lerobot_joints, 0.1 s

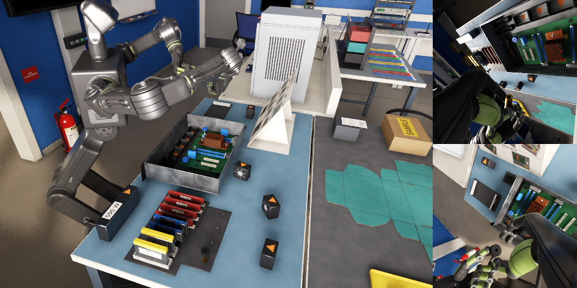R joints 123 55 -108 89 150 -80 68, 424 -155 345, -55 80 -25, 56 13 -82, 36, tips 15 21 124, 23 72 125, 6 72 126, -10 40 66, -21 39 59. L joints 113 21 -79 115 90 -56 -78, 394 -113 335, 79 -51 -34, 58 48 66, 0, tips 15 -35 125, 16 -56 125, 6 -45 62, -10 -42 56, -22 -42 51. Torso joints 417. Base. Camera 225 -1188 745, 19 81 -56, 98 -21 3
{"right_j1.pos": 122.7, "right_j2.pos": 55.4, "right_j3.pos": -107.9, "right_j4.pos": 89.2, "right_j5.pos": 150.1, "right_j6.pos": -79.8, "right_j7.pos": 68.2, "right_grip.pos": 37, "right_thumb_x.pos": 15.4, "right_thumb_y.pos": 21.4, "right_thumb_z.pos": 124.0, "right_index_x.pos": 23.2, "right_index_y.pos": 72.4, "right_index_z.pos": 125.2, "right_middle_x.pos": 6.4, "right_middle_y.pos": 72.3, "right_middle_z.pos": 125.5, "right_ring_x.pos": -9.8, "right_ring_y.pos": 39.9, "right_ring_z.pos": 65.9, "right_little_x.pos": -21.3, "right_little_y.pos": 38.6, "right_little_z.pos": 59.5, "left_j1.pos": 112.6, "left_j2.pos": 21.0, "left_j3.pos": -79.3, "left_j4.pos": 115.4, "left_j5.pos": 90.3, "left_j6.pos": -56.1, "left_j7.pos": -78.4, "left_grip.pos": 0, "left_thumb_x.pos": 15.4, "left_thumb_y.pos": -35.2, "left_thumb_z.pos": 124.6, "left_index_x.pos": 16.0, "left_index_y.pos": -56.4, "left_index_z.pos": 125.4, "left_middle_x.pos": 6.3, "left_middle_y.pos": -44.9, "left_middle_z.pos": 62.3, "left_ring_x.pos": -9.7, "left_ring_y.pos": -42.4, "left_ring_z.pos": 56.1, "left_little_x.pos": -22.0, "left_little_y.pos": -42.1, "left_little_z.pos": 50.9, "t1.pos": 417.4, "forward.pos": 0.0, "left.pos": 0.0, "turn_left.pos": 0.0}

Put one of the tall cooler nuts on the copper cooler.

{"right_j1.pos": 122.1, "right_j2.pos": 56.1, "right_j3.pos": -107.6, "right_j4.pos": 91.7, "right_j5.pos": 150.6, "right_j6.pos": -77.7, "right_j7.pos": 69.3, "right_grip.pos": 38, "right_thumb_x.pos": 15.4, "right_thumb_y.pos": 21.1, "right_thumb_z.pos": 124.0, "right_index_x.pos": 23.2, "right_index_y.pos": 72.5, "right_index_z.pos": 125.2, "right_middle_x.pos": 6.4, "right_middle_y.pos": 72.4, "right_middle_z.pos": 125.8, "right_ring_x.pos": -9.7, "right_ring_y.pos": 40.0, "right_ring_z.pos": 66.5, "right_little_x.pos": -21.1, "right_little_y.pos": 38.5, "right_little_z.pos": 59.4, "left_j1.pos": 112.6, "left_j2.pos": 21.1, "left_j3.pos": -79.3, "left_j4.pos": 115.5, "left_j5.pos": 90.3, "left_j6.pos": -56.1, "left_j7.pos": -78.4, "left_grip.pos": 0, "left_thumb_x.pos": 18.6, "left_thumb_y.pos": -54.3, "left_thumb_z.pos": 117.6, "left_index_x.pos": 19.3, "left_index_y.pos": -38.6, "left_index_z.pos": 117.8, "left_middle_x.pos": 6.2, "left_middle_y.pos": -44.4, "left_middle_z.pos": 63.0, "left_ring_x.pos": -9.8, "left_ring_y.pos": -42.6, "left_ring_z.pos": 56.0, "left_little_x.pos": -21.6, "left_little_y.pos": -42.1, "left_little_z.pos": 50.8, "t1.pos": 417.5, "forward.pos": 0.1, "left.pos": -0.1, "turn_left.pos": 0.0}
